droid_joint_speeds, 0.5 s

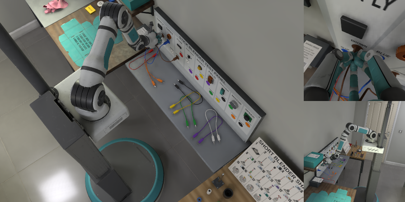R joints -31 67 96 26 -37 126, 675 291 212, 77 15 -62, -29 -78 -56, 6, tips 0 -10 145, 9 -2 145, 3 8 143, -9 10 146, -13 -4 146. Torso joints 956. Base. Camera -69 -649 1692, 25 38 -89, 75 -66 -7

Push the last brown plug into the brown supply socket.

[-0.04, -0.11, 0.19, 0.02, -0.08, 0.02, 0.87, 0.000, -0.030, 0.006, 0.032, -0.012, 0.008, 0.019, 0.025, 0.007, -0.018, 0.024, 0.008, -0.030, -0.009, 0.008, 0.000, 0.001, 0.000, -0.003]
